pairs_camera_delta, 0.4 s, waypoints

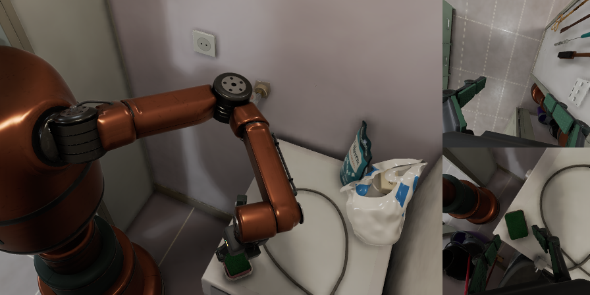R 46 275 1033, -7 45 89, 93 -30 23, 82. L -990 -678 1329, 1 63 77, 90 33 -28, 138. Camera 1944, -1 -63 -77

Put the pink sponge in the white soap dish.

done
